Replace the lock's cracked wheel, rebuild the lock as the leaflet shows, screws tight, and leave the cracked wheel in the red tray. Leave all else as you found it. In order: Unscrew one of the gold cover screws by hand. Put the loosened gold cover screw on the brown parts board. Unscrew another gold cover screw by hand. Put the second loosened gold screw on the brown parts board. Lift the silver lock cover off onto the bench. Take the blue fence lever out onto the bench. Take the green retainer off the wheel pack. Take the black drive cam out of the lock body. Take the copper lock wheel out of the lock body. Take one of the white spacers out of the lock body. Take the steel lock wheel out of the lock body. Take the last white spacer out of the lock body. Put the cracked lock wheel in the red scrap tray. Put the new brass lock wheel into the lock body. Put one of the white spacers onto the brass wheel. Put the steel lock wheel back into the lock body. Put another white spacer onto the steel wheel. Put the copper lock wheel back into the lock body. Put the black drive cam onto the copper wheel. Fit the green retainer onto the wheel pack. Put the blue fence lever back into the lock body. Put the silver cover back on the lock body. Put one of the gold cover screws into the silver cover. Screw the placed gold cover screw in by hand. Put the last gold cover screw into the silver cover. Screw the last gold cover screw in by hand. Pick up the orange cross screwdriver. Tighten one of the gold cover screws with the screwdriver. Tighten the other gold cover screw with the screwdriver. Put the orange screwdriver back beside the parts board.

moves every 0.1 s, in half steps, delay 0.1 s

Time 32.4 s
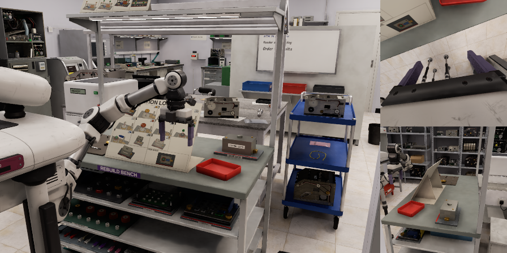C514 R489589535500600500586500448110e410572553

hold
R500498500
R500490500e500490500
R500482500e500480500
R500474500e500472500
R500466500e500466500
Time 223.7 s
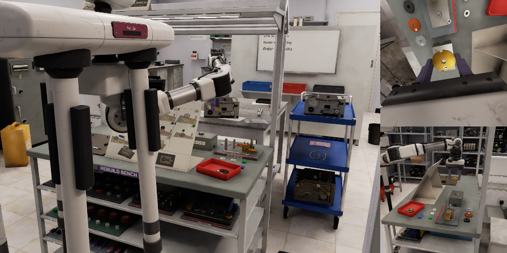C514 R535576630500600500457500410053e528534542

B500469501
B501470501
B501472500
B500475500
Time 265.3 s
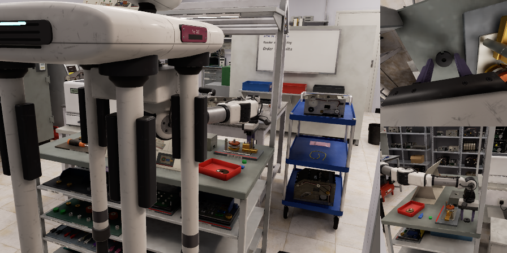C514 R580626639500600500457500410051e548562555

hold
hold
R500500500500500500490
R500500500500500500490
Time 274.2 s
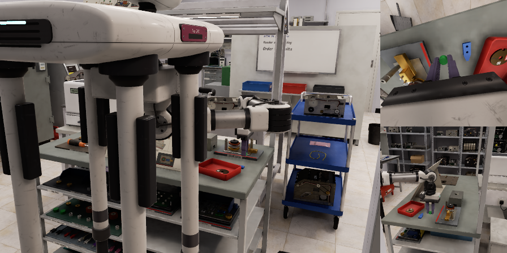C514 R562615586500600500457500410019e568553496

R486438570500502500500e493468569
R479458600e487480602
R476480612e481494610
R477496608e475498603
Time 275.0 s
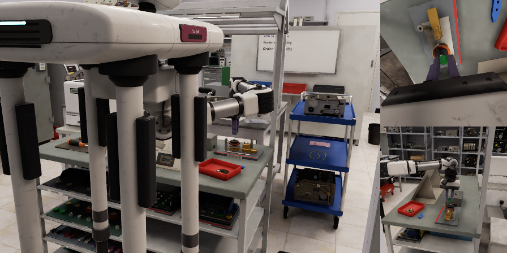C514 R556603618500600499456499410019e562547529

R500520500
hold
hold
hold
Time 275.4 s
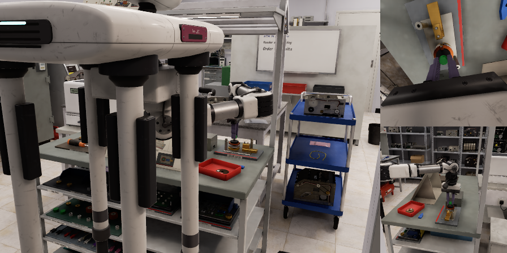C514 R556608619500600500456500410019e562550529

R502502501
R500504500
R500508500
R501508498
R500508500
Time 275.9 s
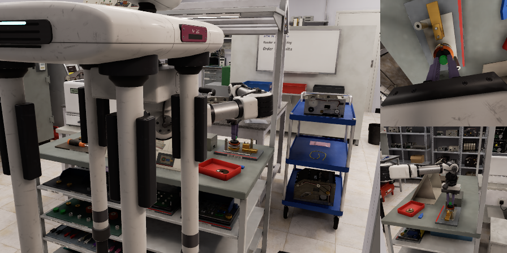C514 R556609619500600500456500410019e562551529

R500508500
hold
R500500500
hold
hold
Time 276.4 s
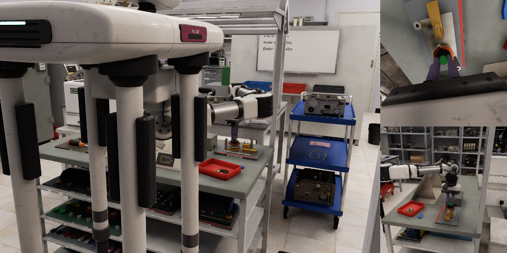C514 R556609619500600500456500410019e562551529

hold
hold
hold
R503500499
R503502499
R503504499
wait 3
R501504498
hold
hold
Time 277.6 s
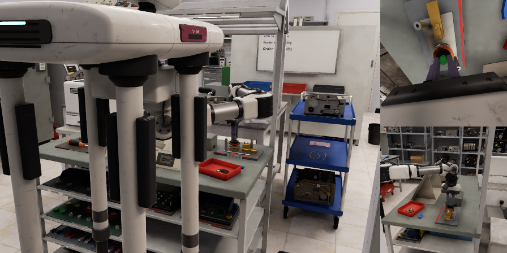C514 R556609619500600500456500410019e562551529

R500504500
hold
R501504498
hold
R500504500
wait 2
R502504501
R504504500
hold
R503504497
hold
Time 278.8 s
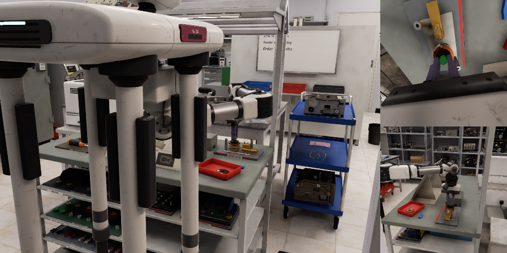C514 R556609619500600500457500410019e562551530

hold
R502504495
R500504496
hold
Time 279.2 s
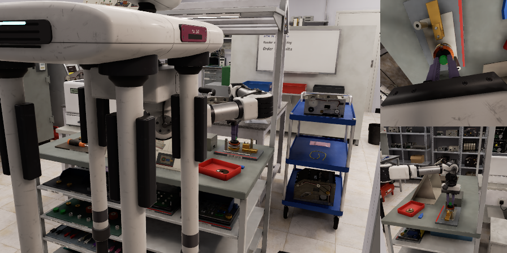C514 R556609619500600501456501410019e562551529

R499504497
hold
R500504500
hold
R501504503
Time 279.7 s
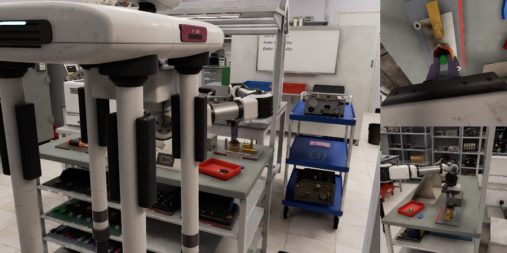C514 R556609619500600500456500410019e562551529

hold
hold
R500502500
R500504500
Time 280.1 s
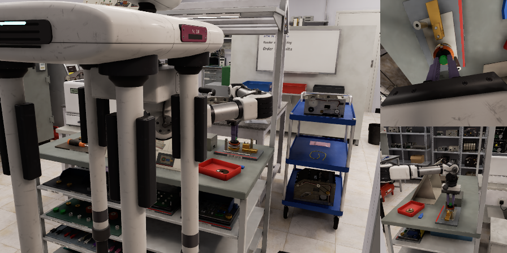C514 R556610619500600500456500410019e562552530

hold
R500504500
hold
R500504500
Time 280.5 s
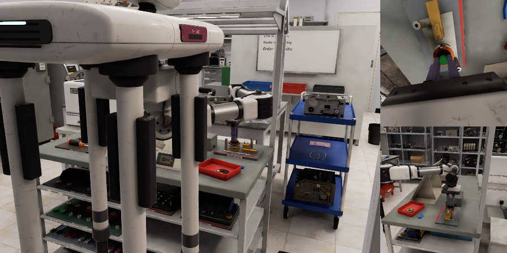C514 R556610619500600500456500410019e562552530

hold
R498506499
hold
hold
R500506500
hold
hold
R500504500
R500500500
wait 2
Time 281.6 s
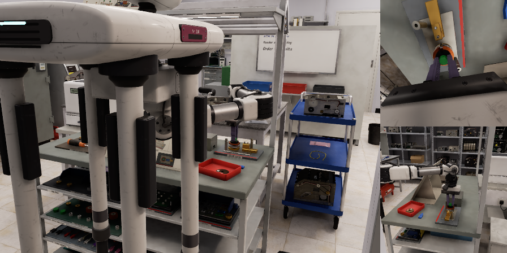C514 R556610619500600500456500410019e562552530

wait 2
R500504500
R500506500
R500512500
R500516500
R500518500
R500520500
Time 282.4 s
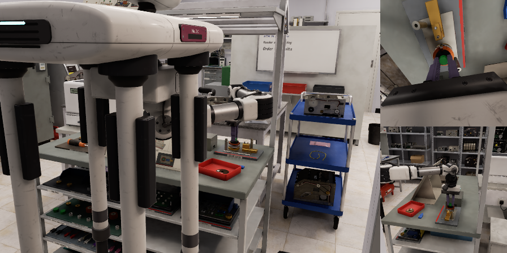C514 R556611619500600500456501410019e562553530

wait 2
R500514500
R500508500
R500502500
R500496500
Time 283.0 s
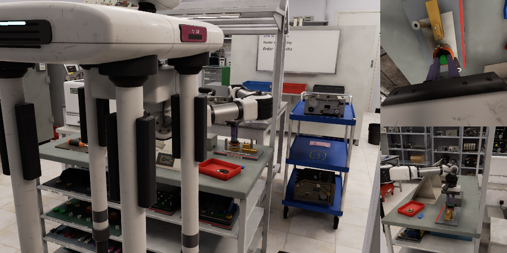C514 R556611619500600500456500410019e562553530

hold
hold
hold
R500498500
hold
R500498500500500500512
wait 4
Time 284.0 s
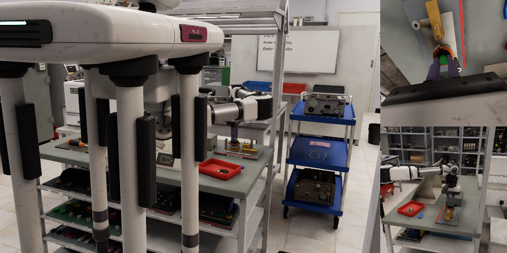C514 R556611619500600500456500410019e562553530

hold
R500502500
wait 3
R500492500
R500480500
